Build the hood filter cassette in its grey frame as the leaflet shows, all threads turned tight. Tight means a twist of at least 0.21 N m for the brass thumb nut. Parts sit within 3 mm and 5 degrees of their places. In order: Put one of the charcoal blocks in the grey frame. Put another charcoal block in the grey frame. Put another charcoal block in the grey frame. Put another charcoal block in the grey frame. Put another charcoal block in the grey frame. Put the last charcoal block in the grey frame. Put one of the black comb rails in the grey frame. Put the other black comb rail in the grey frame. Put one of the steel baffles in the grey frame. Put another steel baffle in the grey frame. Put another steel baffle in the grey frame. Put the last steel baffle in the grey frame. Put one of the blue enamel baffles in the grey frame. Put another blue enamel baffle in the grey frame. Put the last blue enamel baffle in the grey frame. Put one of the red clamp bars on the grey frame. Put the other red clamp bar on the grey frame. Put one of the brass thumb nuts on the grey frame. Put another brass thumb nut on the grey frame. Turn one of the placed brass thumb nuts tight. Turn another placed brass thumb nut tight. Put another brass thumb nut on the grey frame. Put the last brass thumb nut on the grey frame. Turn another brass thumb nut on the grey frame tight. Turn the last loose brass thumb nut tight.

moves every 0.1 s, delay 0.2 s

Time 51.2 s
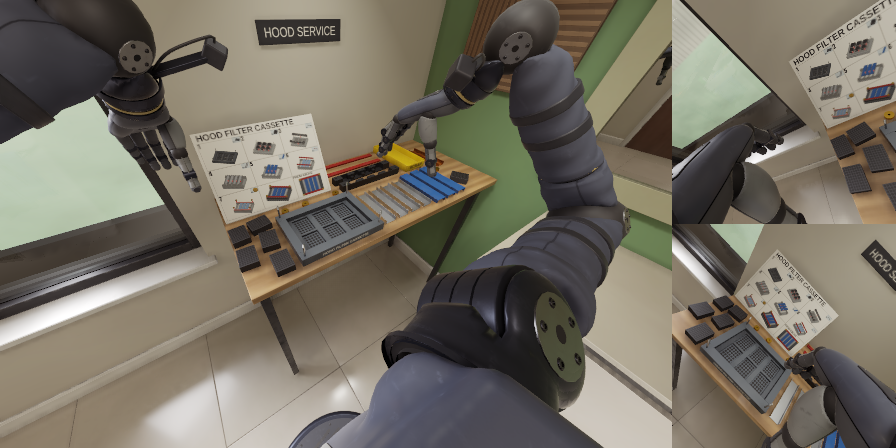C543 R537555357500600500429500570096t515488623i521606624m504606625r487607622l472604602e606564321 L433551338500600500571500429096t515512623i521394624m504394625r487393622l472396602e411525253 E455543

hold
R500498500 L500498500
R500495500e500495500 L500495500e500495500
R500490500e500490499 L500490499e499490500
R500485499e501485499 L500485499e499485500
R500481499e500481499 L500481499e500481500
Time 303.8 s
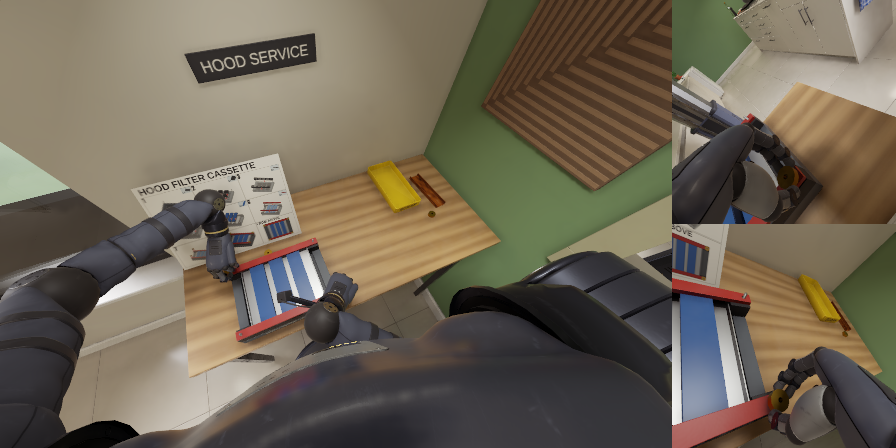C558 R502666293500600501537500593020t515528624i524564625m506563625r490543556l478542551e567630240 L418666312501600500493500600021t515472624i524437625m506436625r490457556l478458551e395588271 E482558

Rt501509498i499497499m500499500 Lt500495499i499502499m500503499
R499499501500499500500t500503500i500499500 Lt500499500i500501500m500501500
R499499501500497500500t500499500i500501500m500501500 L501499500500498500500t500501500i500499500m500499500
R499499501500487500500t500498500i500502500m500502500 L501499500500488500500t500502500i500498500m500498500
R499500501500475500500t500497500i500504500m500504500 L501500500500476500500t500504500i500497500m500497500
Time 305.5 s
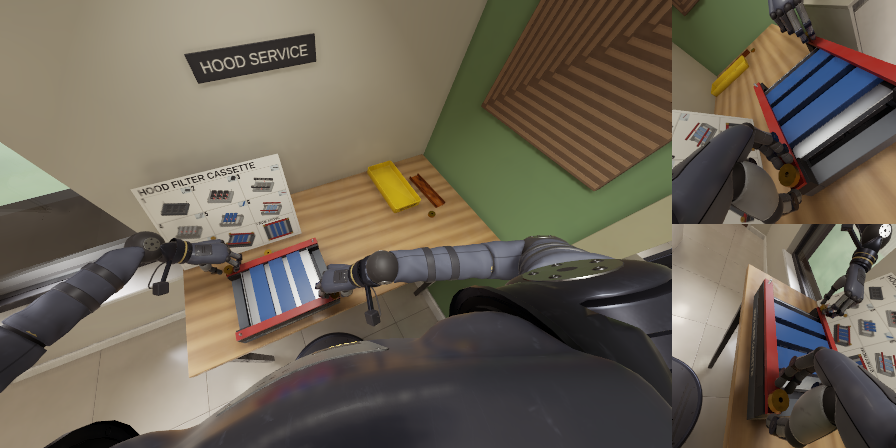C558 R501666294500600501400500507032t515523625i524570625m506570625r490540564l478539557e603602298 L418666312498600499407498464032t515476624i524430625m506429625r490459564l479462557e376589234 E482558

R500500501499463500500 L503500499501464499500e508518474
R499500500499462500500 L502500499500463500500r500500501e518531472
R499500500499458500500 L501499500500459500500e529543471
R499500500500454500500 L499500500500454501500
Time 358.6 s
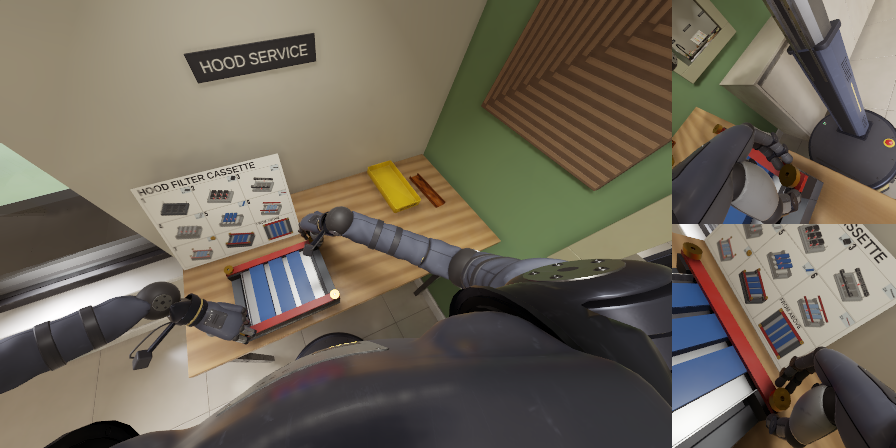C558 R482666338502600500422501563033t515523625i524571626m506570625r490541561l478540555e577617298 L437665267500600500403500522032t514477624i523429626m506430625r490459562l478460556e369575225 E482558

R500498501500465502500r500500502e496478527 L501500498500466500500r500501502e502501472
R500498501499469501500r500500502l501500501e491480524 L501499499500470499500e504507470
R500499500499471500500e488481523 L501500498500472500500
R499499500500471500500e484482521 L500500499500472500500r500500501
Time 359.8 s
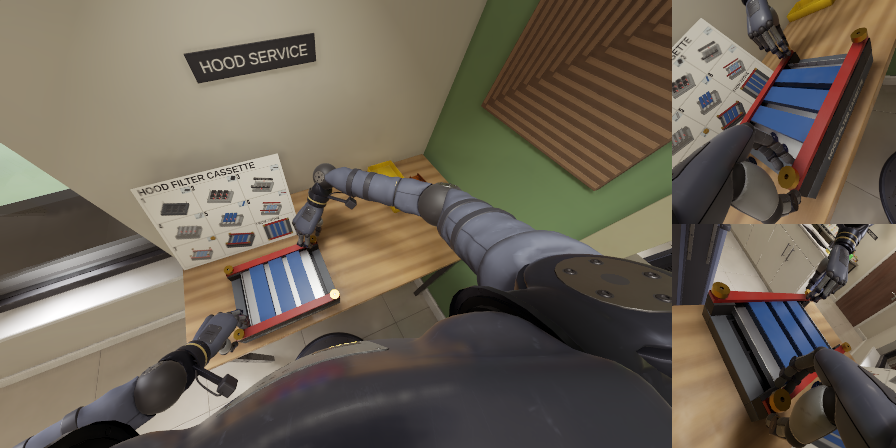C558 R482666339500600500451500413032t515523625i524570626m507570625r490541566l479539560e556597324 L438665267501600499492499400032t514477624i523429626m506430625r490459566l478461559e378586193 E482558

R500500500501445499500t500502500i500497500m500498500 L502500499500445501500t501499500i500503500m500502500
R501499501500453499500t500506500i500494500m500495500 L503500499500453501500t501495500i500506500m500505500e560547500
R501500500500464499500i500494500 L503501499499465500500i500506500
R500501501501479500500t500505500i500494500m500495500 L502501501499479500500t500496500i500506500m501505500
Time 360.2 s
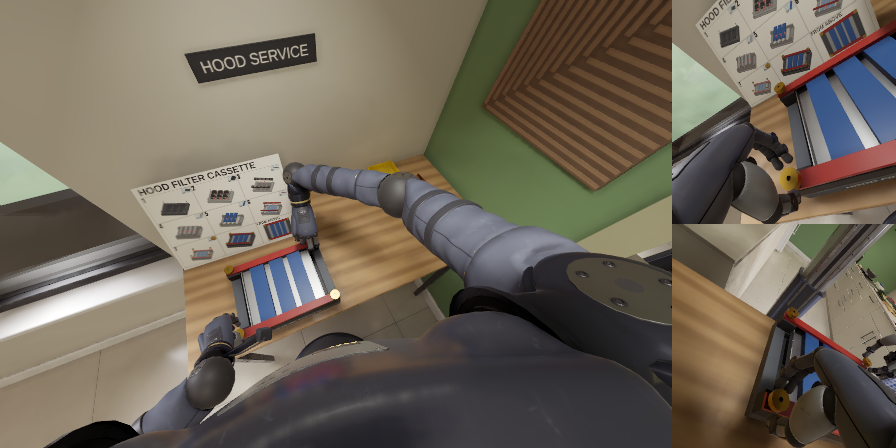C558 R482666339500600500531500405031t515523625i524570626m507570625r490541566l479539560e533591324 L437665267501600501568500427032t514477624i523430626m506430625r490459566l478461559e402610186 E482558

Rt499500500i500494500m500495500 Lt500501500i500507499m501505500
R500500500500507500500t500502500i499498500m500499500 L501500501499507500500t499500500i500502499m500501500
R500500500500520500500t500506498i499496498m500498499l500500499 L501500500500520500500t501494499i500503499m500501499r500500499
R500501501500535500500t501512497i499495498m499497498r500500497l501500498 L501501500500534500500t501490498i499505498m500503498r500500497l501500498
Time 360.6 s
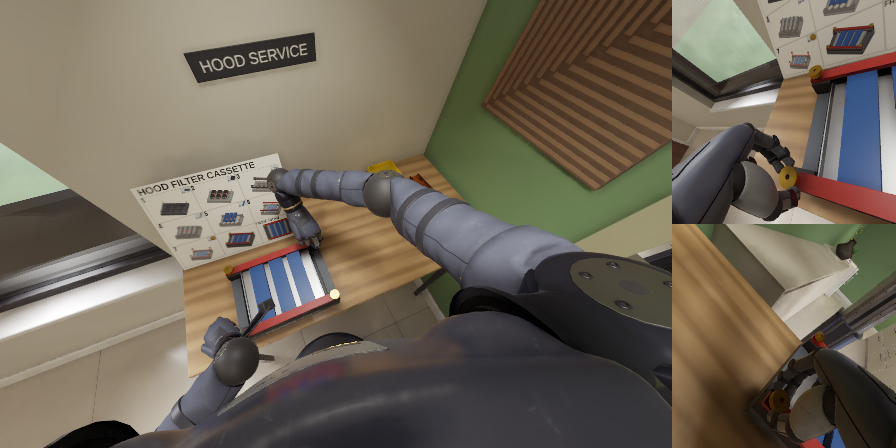C558 R482665339500600500562500421022t515527625i525564626m507565626r490541566l479539560e527589323 L437665267500600500590500455022t515473624i524436626m507436626r490459566l478461559e415619187 E482558

R500501500500547500500t502513497i499494498m499495498l501500497e533507505 L501501500500547500500t501488497i499506498m500505497e439455503
R500500500500553500500t501509498i499495499 L500500500500554500500t499490497r500500497l501499497
R500500500500555500500t501507498i499496499m500496498r500500497l501500497 L499500499500556499500t499490497m500505498r500500497
R500500500500555500500 L499500499500556499500i499506499l501500498
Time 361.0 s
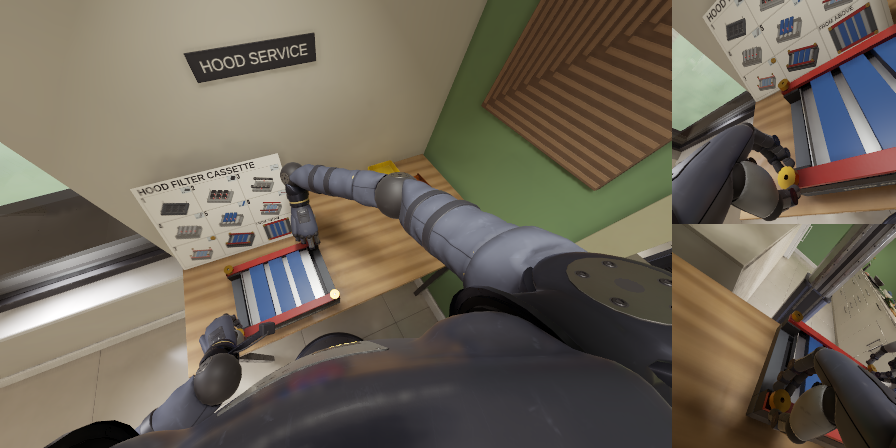C558 R482666339500600500517500401020t515529624i524563625m506565625r490541563l479539558e536591325 L438665267500600500558500419020t516472624i524438625m507436625r490459564l479460558e398607187 E482558

R500500501500555501500t501508498m500495498r500500497l500500498e557512492 L499500499500555500500r500500497l500500498
R500500501500548501500r499500497l500500498 L499500500500548500500l500500498
R500500501500539501500i499495498l500501498 L498500500500539499500
R500500501500533500500t501509498r500501498l500501498 L498500500500533499500r500499497l500499498
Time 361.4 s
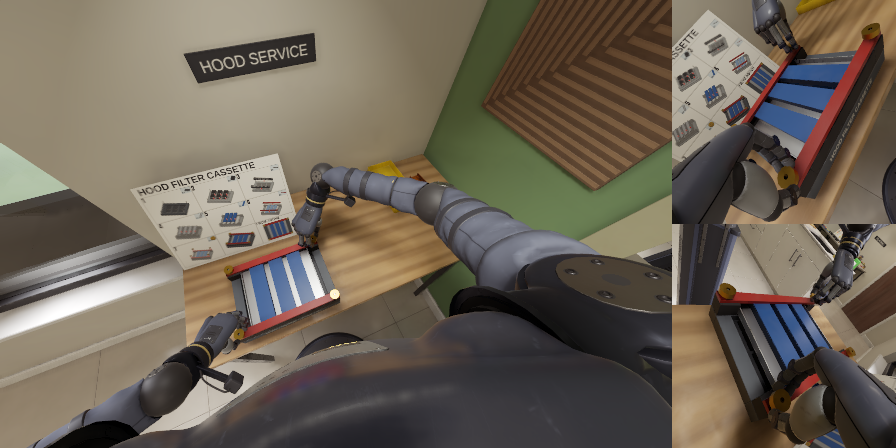C558 R482666339501600500447501415020t515529624i524563626m506565625r491540561l480539555e559597323 L438665267499600500489500401019t516471624i524438625m507436625r490460561l479460555e377584194 E482558

R500500501500531500500t501510497i498494498m500494498r500501498 L498500500500531499500
R500500501500530500500l500501499 L498500501500530500500
R500500501501529500500r500501499l500501499 L498500501500529500500r500499498l500499498
R500500501501528500500 L498500501500528500500e495492525
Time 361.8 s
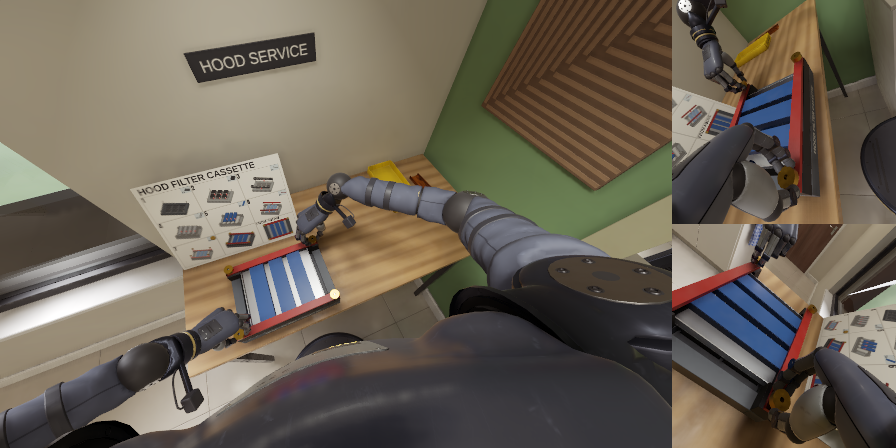C558 R482665339500600500407500464020t516530624i524563625m506565625r490541558l479540552e573600319 L438665266500600500432500427019t515471624i524438626m507436625r490459558l478459553e371575203 E482558

R500500501500530500500t500508498m500495498r500501499l500501499e511510486 L498500501499530500500
R500500501500534500500t500509498m500494498r499501499 L498500502499535500500
R500500501500538500500t500508498m500495498r499501499 L499500502500539500500
R500500501500543500500t500506499i499495499m499496499 L499500502500543500500
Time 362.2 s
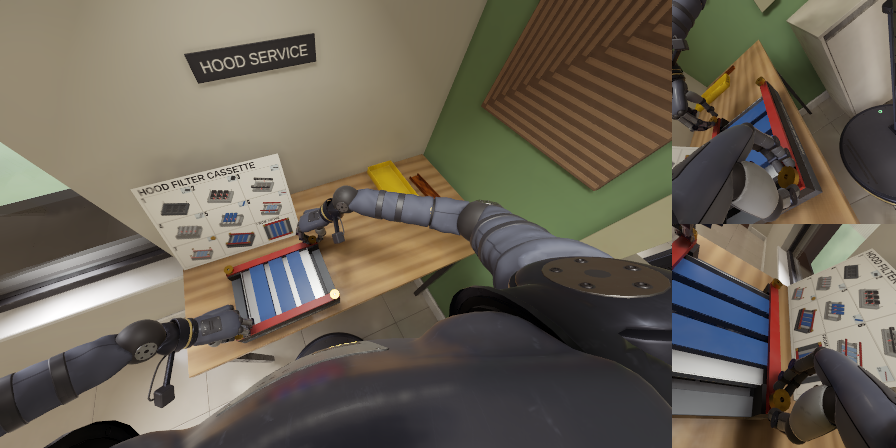C558 R482666339500600500400500507020t516529624i524564625m507565625r490542557l478541551e580603314 L437665266500600500407500463019t516471624i524437626m507435625r490458556l478458551e368573214 E482558

R500500501500549499500 L499500502500550500500t498491498r499499500
R500500501500554499500 L500499502500555500500
R501500502501556500500t501508498m500495498 L500499502500556500500e513512549
R501500501501556500500t501509498 L500500502500556500500
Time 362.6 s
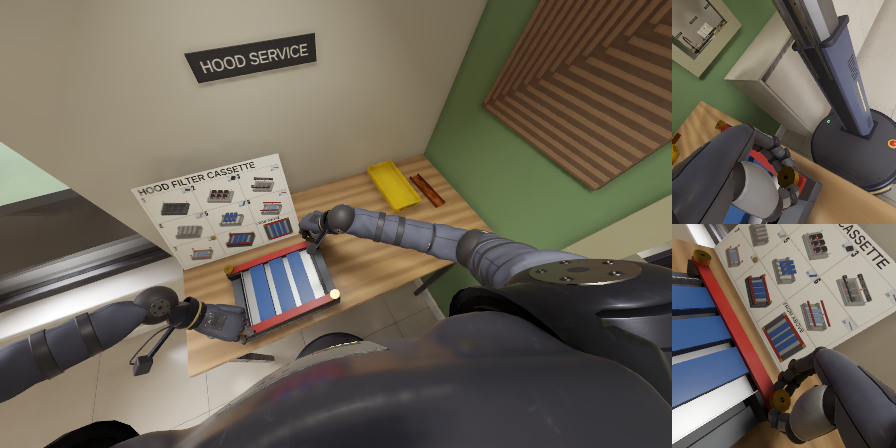C558 R482666338500600499425501566020t515529624i524564625m506565625r490543556l478542551e578614302 L437665267500600500404499527019t516471624i524438626m507435625r490458556l478458551e370577226 E482558

R501500501501555499500t500508498 L501499502499556500500
R501500501501549499500t500507498m500496499 L501499502499549501500
R501500500501538499500e459504489 L501499502500538501500
R501499500500523499500i500497499m500497499 L501499502500525500500
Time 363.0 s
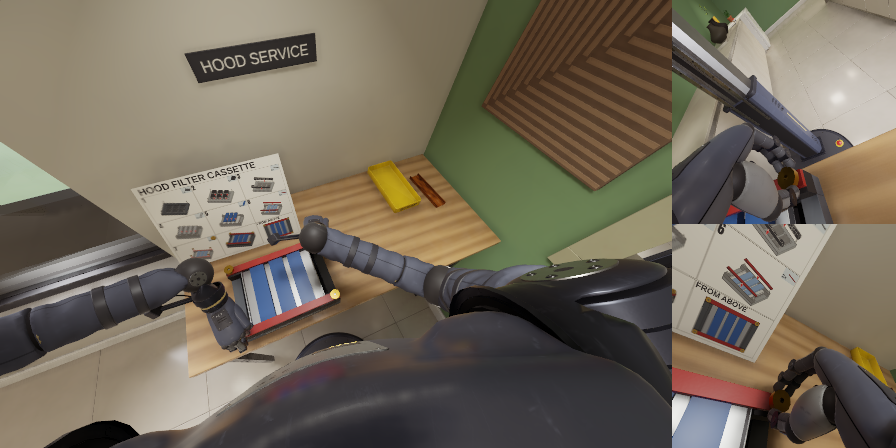C558 R482666339499600499489501599020t516529624i524563625m506565625r490543556l478542551e559627286 L437665267501600501447500585019t515472624i524438625m507436625r490457556l478458551e376582246 E482558

R501499500500509499500 L502499502500512500500
hold
R501500500500500500500
Rt501510498i499495499m500495498
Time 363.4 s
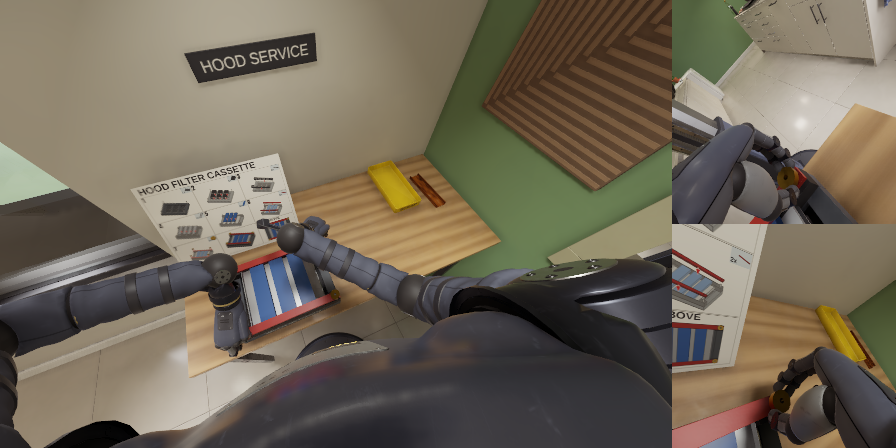C558 R482666338499600500537500593020t515528624i524563625m506565625r490543556l478542551e547628283 L437665267500600500493500600019t514471624i524438626m507436625r490457556l478458551e381584254 E482558

Rt500505499i499498499m500498499 L501499501t500495499i500503499m500503499
R501499500t500499500i500501500m500500501 L501499500t501500500i500501500m500501500
R501499500500493500500t500498500i500502500m500502500 L501499500500493500500t500502500i500498500m500498500
R501500500500482500500t500497500i500503500m500503500 L500500500500482500500t500503500i500497500m500497500e493496490
R501500500500468500500t500497500i500504500m500504500 L500500500500469500500t499504500i500496500m500496500
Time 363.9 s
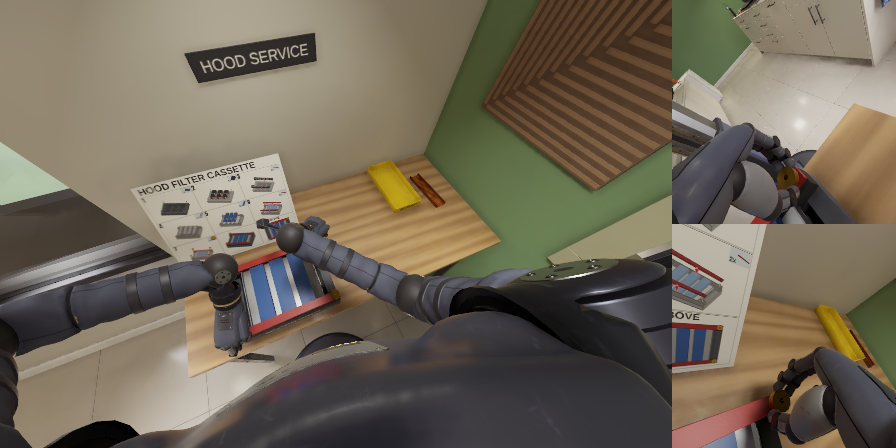C558 R482666339499600500538500593021t515528624i524564625m506565625r490543556l478542551e547628283 L437665267500600500494500600020t515472624i524438626m507435625r490457556l478458551e381584254 E482558

R501500500500455500500t500497500i500504500m500504500 L500499500500456501500i500496500m500496500
R500499500500447500500i500504500r500499501l500499501e553483525 L500500499500448500500t500501500
R500499499500445500500t500499500r501497503 L500500499500445500500i499496500m500499500r500501502l500501501
R500500500500445501500r500498506l501498505 L500500499500445500500t501500500r500500504l500502504
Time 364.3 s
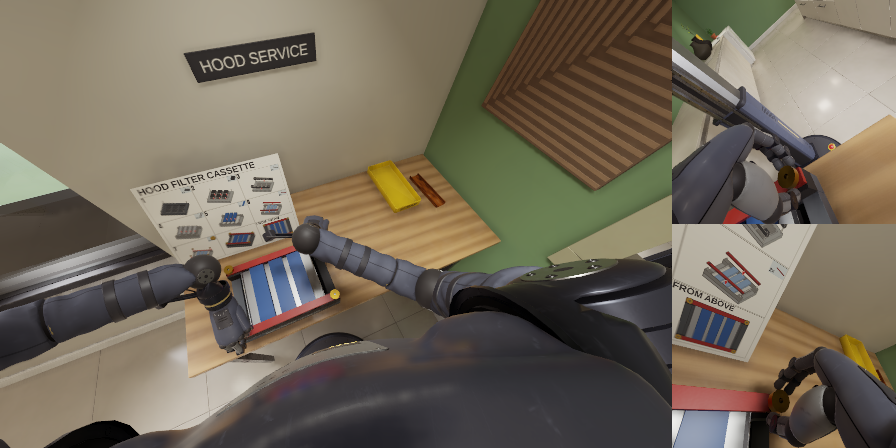C558 R482666339500600500493500600029t515524624i524568625m506569625r490543556l478542551e560626287 L437665267499600500450500587029t514476624i524433626m507431625r490457556l478458551e376582245 E482558

R500500499499444501500l501499504 L500500499501446500500i500498500r500501503l501503504
R500499500499447501500r500500503 L499500500501449500500r500501506l501501505e491483461
R500499501499454501500r500500502l501499503 L500499500501454499500
R501499502499458501500r500500502 L500500500501458500500r500499503l500500503
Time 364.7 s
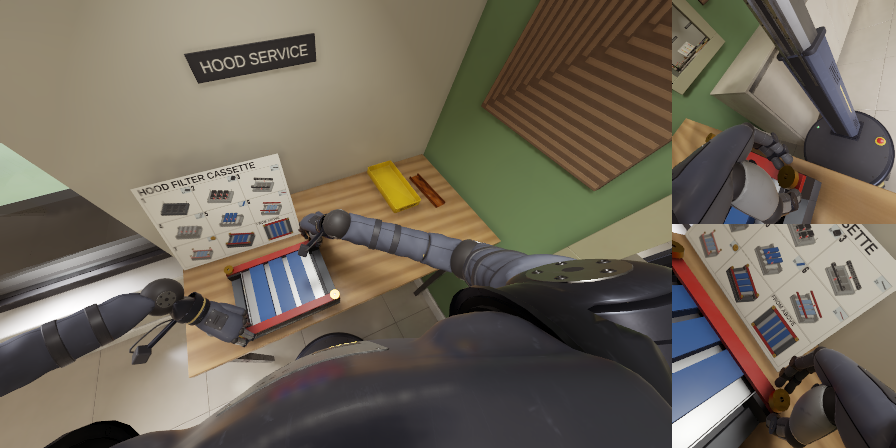C558 R482666338501600500421501562032t515523624i524570625m506570625r490540561l478540555e578614302 L437665266499600500402499522031t515476624i523430626m507430625r490458559l478460554e370577225 E482558

R500499502499463501500r500500502l501499503 L501500499500463500500r500500502e501497474
R499499501499468501500r500500502l500500502e489480521 L502500498500469499500r500500502l500500502e503503473
R500499500500471500500r500500502 L501500498501471499500
R500499501500471500500 L500500499501471500500r500501501l501500501e507508474
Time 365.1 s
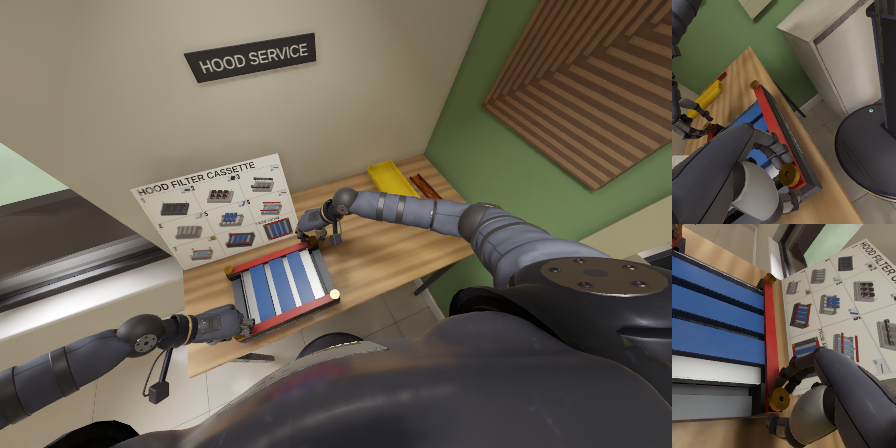C558 R482666339501600500400501502032t515523624i524570625m506570625r490540564l479539558e579601315 L437665267499600499409499459031t515476624i524430626m507430625r490458564l478461558e368573212 E482558

R499500500499470501500r500500501 L501499500500471500500r500501501
R499499500500470501500 L500500500500470500500
R500499500500469500500 L500500501500469501500
R500500500500464499500 L501501500500464501500
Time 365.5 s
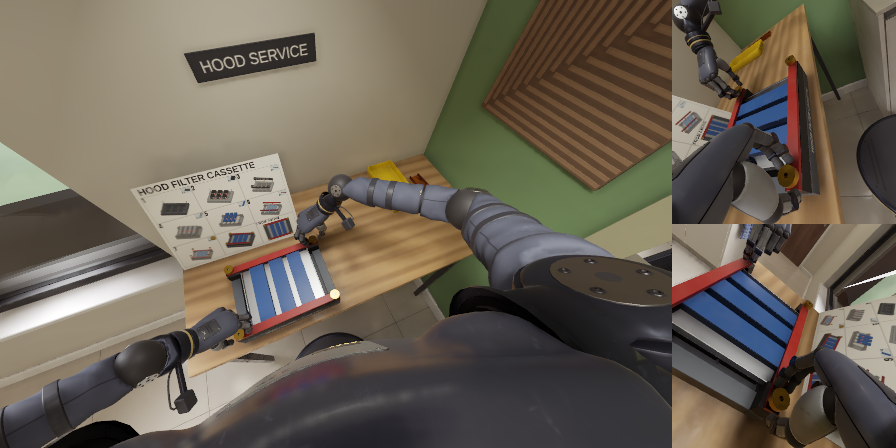C558 R482666339501600500407501464032t515523624i524570625m506570625r490540565l479539559e572598321 L437665266500600500431500428031t515476624i524430626m507430625r490459566l478461559e371576201 E482558

R499500500500455500500 L501500500500455500500
R499500500500448500500 L500500500501448500500
R499500500501446500500e443482508 L500500500500445501500e549554474
R500500500501445500500 L500500500500444501500
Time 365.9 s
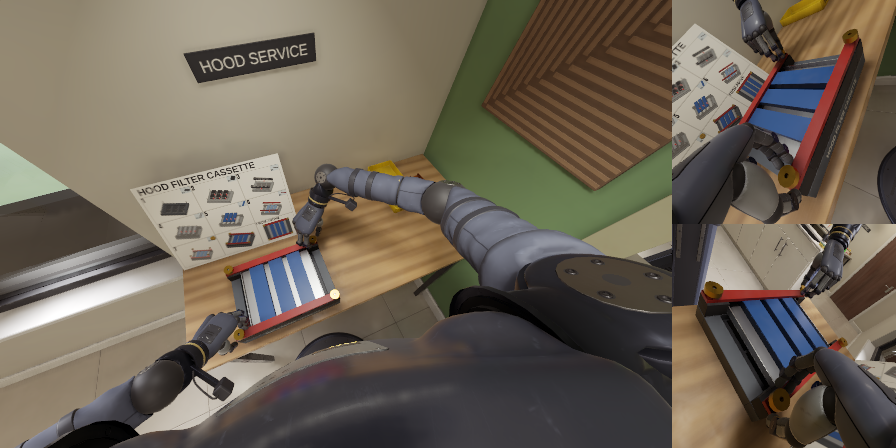C558 R482665339500600500438500422032t515523624i524570625m506570625r490540566l479539559e557596324 L437665266500600499476499403031t515476624i524430626m507430625r490460566l479461559e379586191 E482558

R501500501501445499500 L501500500500445501500
R500500500500450499500t500505500i500495500m500495500 L502501499499450501500t500496500i500506500m499505500e569549497
R500499500500461499500 L503501500499461500500
R500500500501475499500t500505500i500495500m500495500 L503501501499475500500t500496500i500507500m500505500
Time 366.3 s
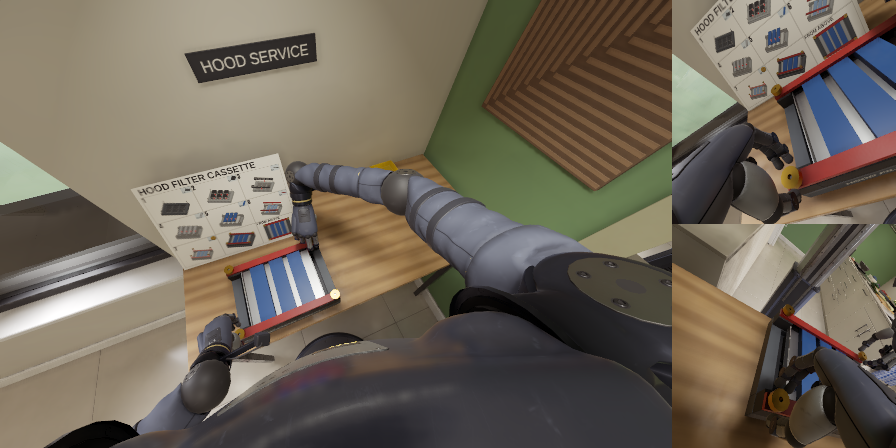C558 R482666339500600500525500403032t515523624i524570625m506570625r490540566l479539559e535590325 L437665267501600501564500423031t515476624i524430626m507430625r490460566l479461559e405609181 E482558

R500501501501489500500t500502500i499495500m500495500 L502500501499489501500t500501500i500507499m500505500
R500501501500502500500t500499500i499495500m500495500 L501500500499502500500i500501499m500505500
R500501500500516500500t500503499i499498499m500499499e506499503 L501501500500516500500m500505500
R500501501501531500500t500509498i499497499m500497498r500500498l500501499 L501501500500530500500t500498499i499504499m500501499
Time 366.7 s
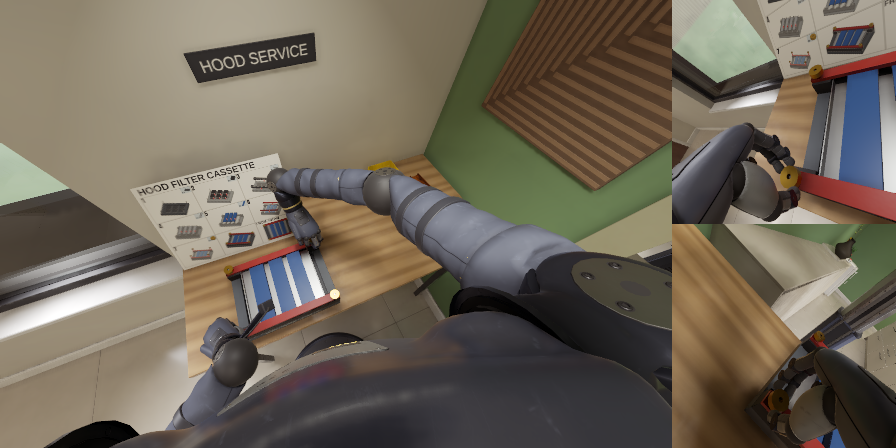C558 R482665339500600500561500421023t515527625i524565626m506565626r490540566l479539559e527588324 L437665266500600500589500455023t515474624i524436626m506436625r490460566l479461559e421619183 E482558

R500500501501544500500t501514496i499496498m500496497r500500497l501500497 L501500500500544500500t500493499i499507499m500502499r500500499l500500499e438461500
R500500501500552501500t501508498i500497499m500496498 L502500501500552499500t501490498i499508499m500503498r500500497l500500497
R500500501499555501500t501506499r500500497l501501497 L502500500500555499500t501492499l501500497
R501500500500555501500m499495499r500500497l501500497e556512499 L502500499500555499500r500500497
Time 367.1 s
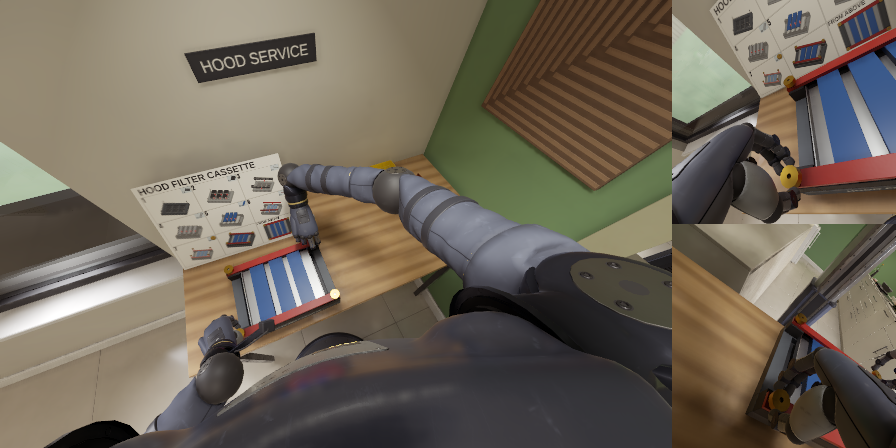C558 R482665339501600501523501403021t515529624i524564625m507565625r490540564l479539558e535589326 L437665267499600500563501422022t515474624i524436626m506438625r490460566l479461559e404609182 E482558

R501500500500555500500i499496499l500500498 L502500498499555499500r500500497l501499498
R501500500500551501500t500507498r500500497l500500498 L501500498499550499500t501492498i498508497m500505498l500500498
R501500500500541501500t500509498i499495499m500494498l500500498 L501500498500541499500t502491498i498509497m500506498r500500497l500500498
R500499500500534501500r500501497l500501498e530501493 L501500498500534499500r500499497l500500498
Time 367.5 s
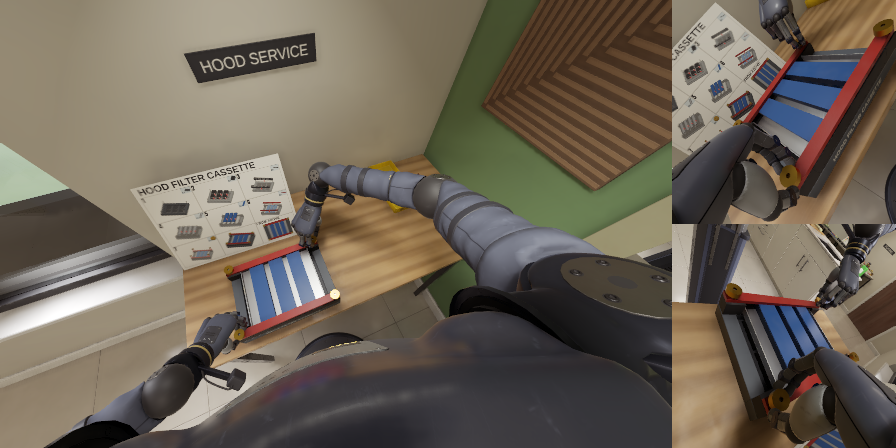C558 R482666339501600501453501412021t516529624i524565625m506565625r490540561l479539555e558594325 L437665267499600500494500400020t515472624i525436626m506438625r490460563l479461556e379586191 E482558

R500500500500532500500i499494498 L500500498499531499500t502492498l500499498
R500500500500531500500t500509497l500501499 L500500498499530499500r500499497l500499498
R500500500500529500500r500501499l500501499 L500500498500530499500i498510497r500499498l500499498
R500500500501529500500t500508498i499496499e516506490 L500500498500529500500
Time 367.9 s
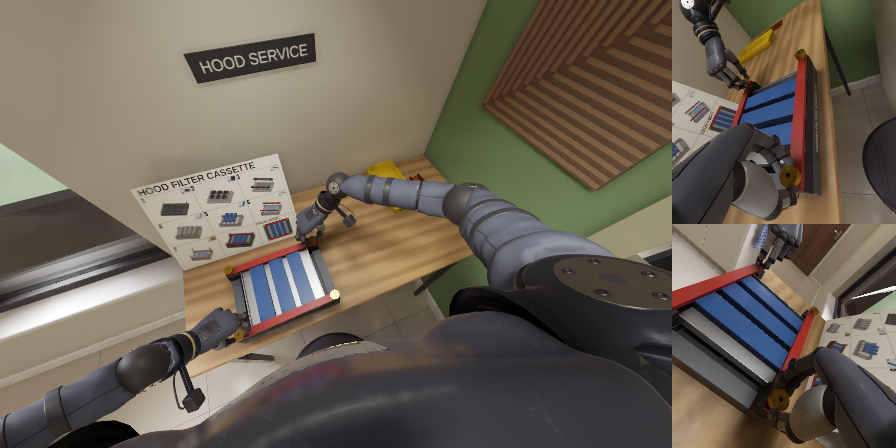C558 R482666339500600500408500461020t516529624i524564625m507565625r490541558l479540552e573596321 L437665266499600500434499425020t515471624i524435626m506437625r490459559l479460553e371576201 E482558

R500500500501530500500t500510498i499495499r499501499l500501499 L500501498499530500500e496498523
R500500500500534500500r499501499 L500501498499535500500r500499499l500499499
R500500500500537500500t500506498i499497499m500496498 L500500498499539500500
R500500500500541500500r500501500 L500500498499542500500
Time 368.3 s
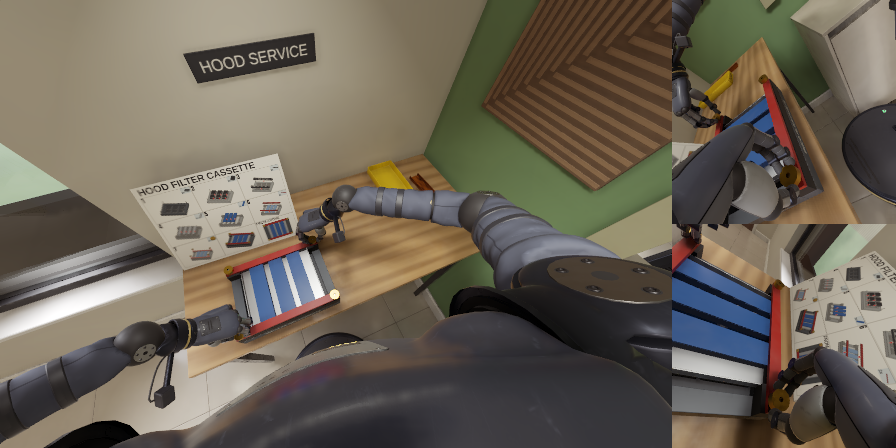C558 R482666338500600500400500499020t516529624i524564625m507565625r490541557l478541551e580598317 L437665267499600501411500455019t515471624i524435626m506437625r490458557l478459551e369574211 E482558

R499500500500548500500 L499500498499549500500
R500500500501554500500t500506499 L499500498499554500500
R500500501501556499500 L499500498499556501500e512516547
R499499501501556499500t501508498i499496499m499495498 L499500498499557501500
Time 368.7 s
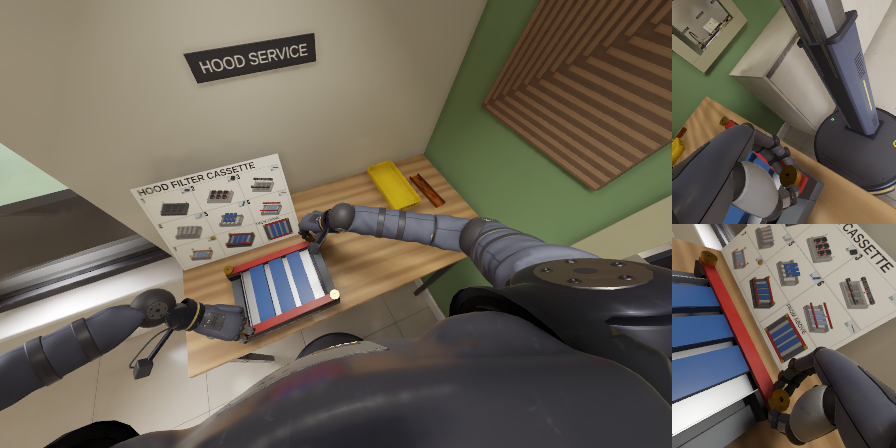C558 R482666338500600499422500563021t515529624i524564625m507565625r490542556l478542551e580610306 L437665267500600501403500523019t515471624i524436626m506437625r490458556l478458551e370579223 E482558

R499500501501556499500t501508498i499497499 L498500499499557501500
R500500500501551499500t501510498e449515480 L498499500499552501500
R500499499500540499500t501512497i499497499 L498499500499541502500
R499499500500526499500t501508499i500498500m500498500r500501499 L498499501500528502500
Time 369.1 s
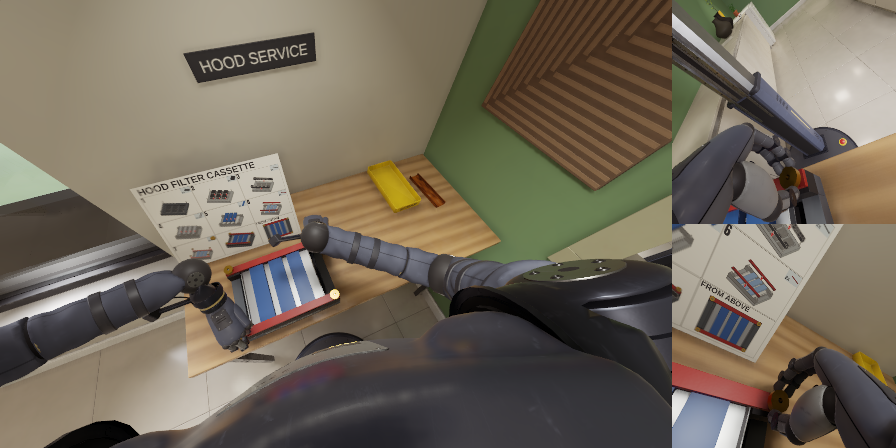C558 R482665339499600499496500600021t515527624i524563625m506564624r490542556l478542551e561624291 L438665266501600501452500588019t514472624i524437625m506438625r490458556l478458551e376585242 E482558

R499500500501512499500 L498499501500514501500
Rt501508498i500497499
R500500500500500500500i499497499m500497499
Lt503489497i499507498m500504498r499499500
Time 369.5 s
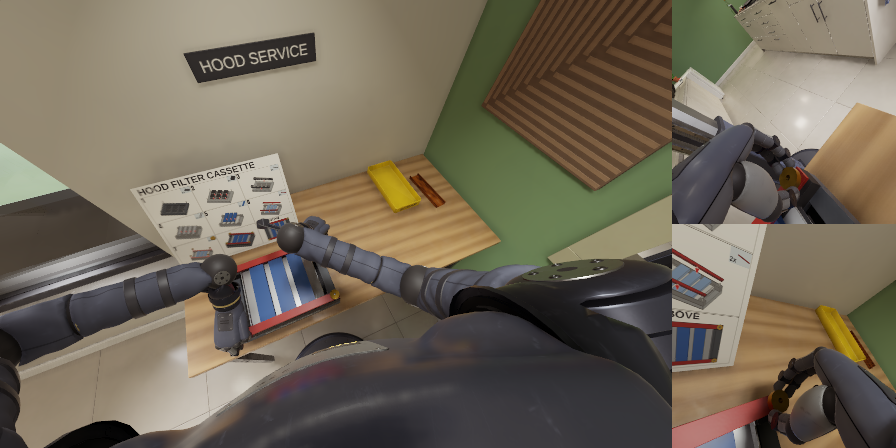C558 R482665338500600500537500593021t514528625i524564625m506564625r490543556l478542551e549626287 L438665266501600501493500600020t514473624i524438625m506438625r490458556l478458551e380587251 E482558

L500500500500500500500
hold
hold
hold
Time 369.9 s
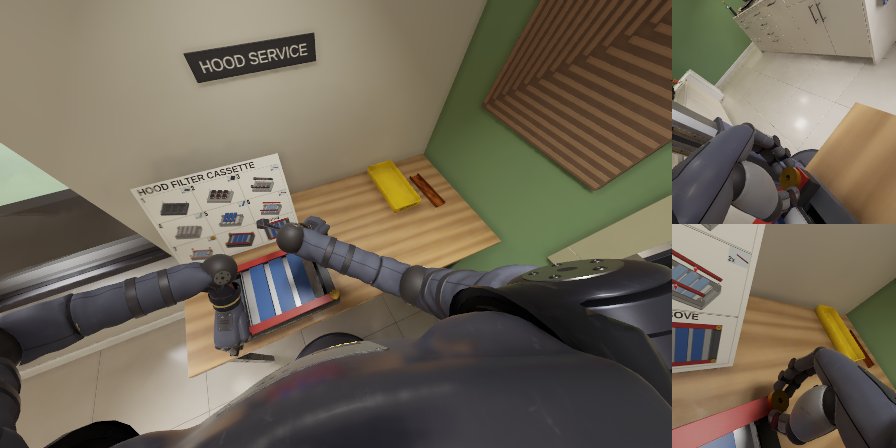C558 R482665338499600500537500593021t514528624i524564625m506564625r490543556l478542551e549626287 L438665266502600500493500600019t514473624i524438625m506439625r490457556l478458551e380587251 E482558

L500500500500500500500
hold
hold
hold
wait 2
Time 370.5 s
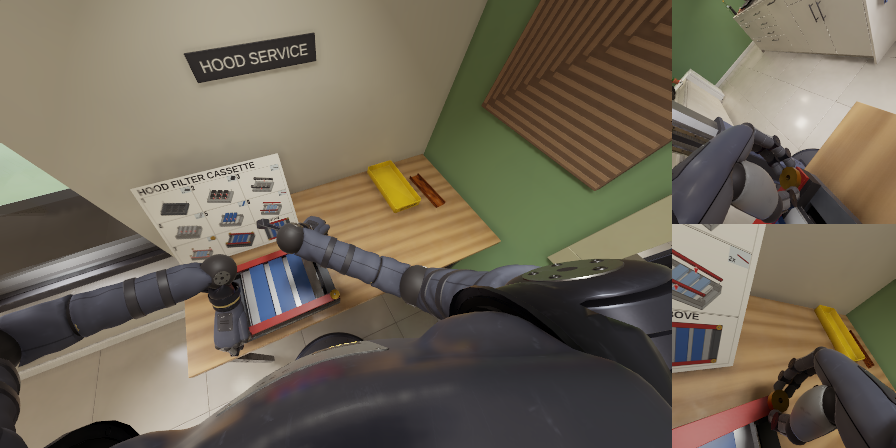C558 R482665338500600500537500593021t514528624i524564625m506564625r490543556l478542551e549626287 L438665266502600501493500600019t514473624i524438625m506439625r490457556l478458551e380587251 E482558

Lt504489498m500503499
hold
Rt502507499r500500501 Lt503490498i498506498
Rt501503500i500499500m500499500r500500501 Lt501496499i499503499m500501499
R499500499500499500500t500499500i500501500m500501500r500500499 L499500501500499502500t500501500i500499500m500499500
R499500499500491500500t500498500i500502500m500502500r500500499 L499499501500492502500t500502500i500498500m500498500
R500501500500480500500t500497500i500503500m500503500 L499499501500480501500t500503500i500497500m500497500
R500500500500466500500t500496500i500504500m500503500 L499500500500466500500t500504500i500497500m500497500
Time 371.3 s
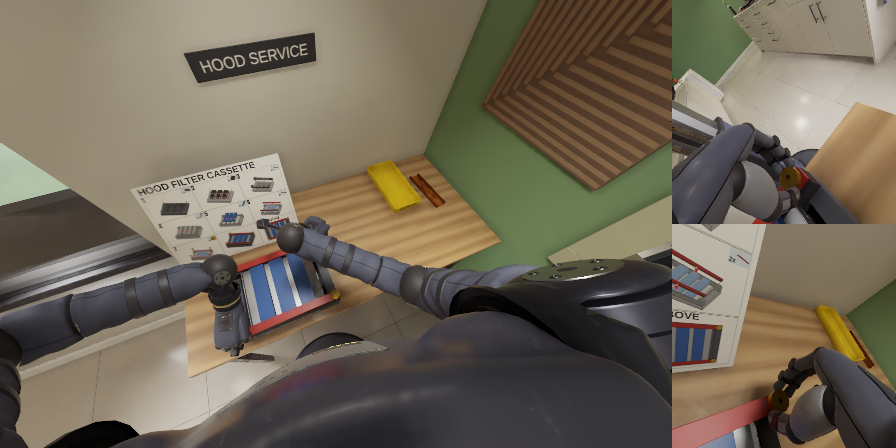C558 R482665338500600500537500593022t514527625i524565625m506565625r490543556l478542551e549626288 L438665266501600501493500600021t514474624i524437626m505438625r490457556l478458551e380587251 E482558

R500500500500453500500i500502500m500503500e548487520 L500500500500454500500t500503500i500497500m500497500
R500500500500447500500i500502500m500502500r500499502l500499501 L500500500500447500500t500501500
R501499500500445500500m500502500r500498506l501498505 L500500500500445499500i500496500m500497500r500501502l500501501
R501499499499445501500r500499505l500499504e540466533 L500500500501445499500i500497500m501497500r500500504l501503503e486482455
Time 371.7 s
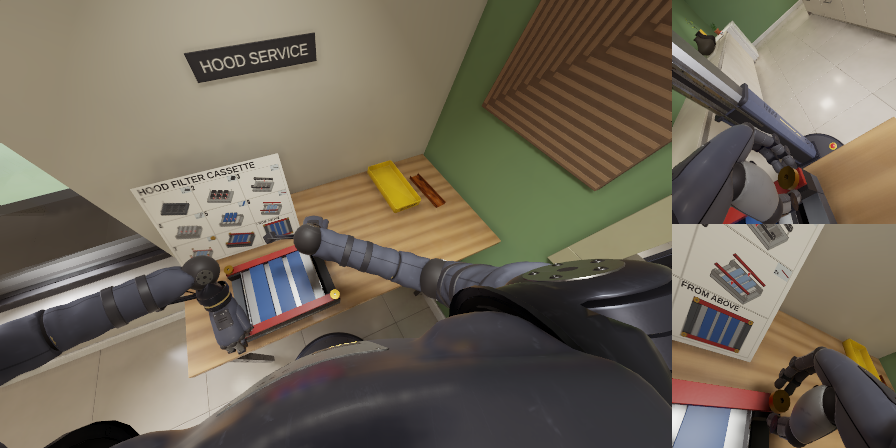C558 R482666339500600500488500599030t514524625i524569625m506568625r490543556l478542551e563623293 L437665266499600500447500585028t514477624i524433626m505434625r490457556l478458551e376585241 E482558

R500499499499445501500i500501500r500499503l501498504 L500499499501445500500
R500499501499449501500t501500500r500498504l500499504 L500499499500450500500t501499500r500500504l500500504
R500499502499456501500l501499504 L500500500501456499500m500499500r501503504l500500503
R500499502499461501500r500499503l500501503 L501500500501460500500r501503504
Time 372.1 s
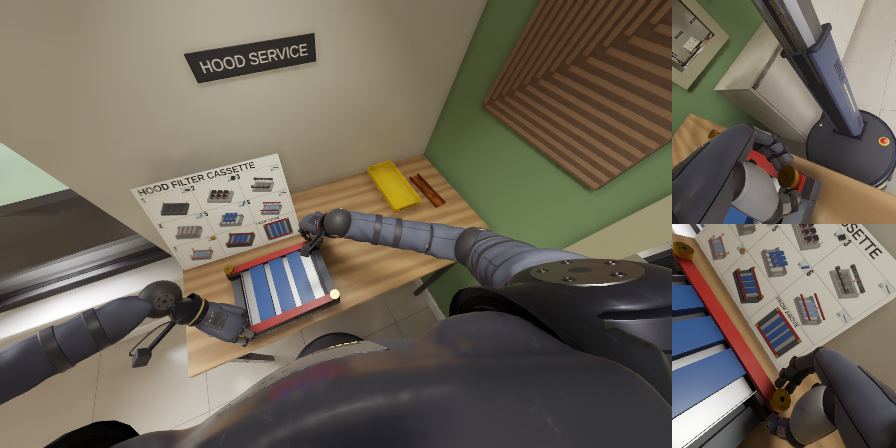C558 R482666338501600500419501558032t514523624i524570625m506570625r490541561l478540555e580610307 L437665267499600500402499518032t514477624i524430626m506431625r490457559l478461553e370579222 E482558

R500499502499464501500r500500502l500500502 L501499499501465500500r500502503l501500502e501495475
R500499501500468501500l500500501e487483518 L502499499501469499500i499500500r500500502e504502474
R499499500500470500500r500501501 L501500499500470499500r500500502l500500502e506506474
R500500500500470500500 L501500499500470500500
